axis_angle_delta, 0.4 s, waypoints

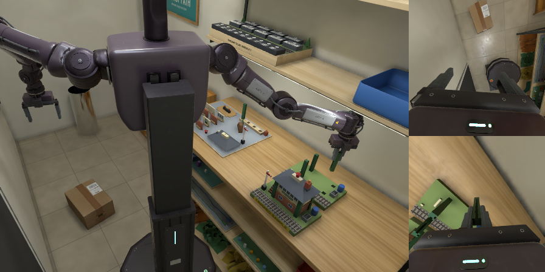R -65 -795 112, 0 -1 -100, -34 -94 1, 15. L 436 461 209, 0 0 -100, 0 -100 0, 110. Base. Camera -814 142 941, 76 -28 -59, -31 -95 5

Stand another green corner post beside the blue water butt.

right position: -4.3 1.6 0.0; rotation: 0.02 0.03 1.00 17.1; gripper: 0.0
left position: 0.0 0.0 0.0; rotation: -0.44 -0.90 0.00 0.1
base: 0.0 0.0 0.0
